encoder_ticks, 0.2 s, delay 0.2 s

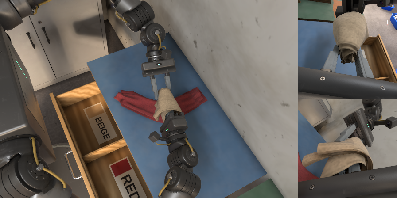R joints 32 42 -30 107 -42 23 158, 523 -123 1050, 20 98 0, 25 -5 97, 6. L joints 96 16 -110 89 -14 28 -100, 529 -95 1045, -17 -83 -53, -98 20 0, 34. Torso joints 751. Base. Camera 242 -523 1926, 23 43 -87, 91 -42 4
2414,2525,1711,3263,1570,2314,3842,6,3143,2233,794,3065,1885,2361,906,34,751,0,0,2048

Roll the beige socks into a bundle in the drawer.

2414,2525,1712,3261,1571,2313,3843,27,3144,2234,793,3068,1886,2358,904,24,751,0,0,2048
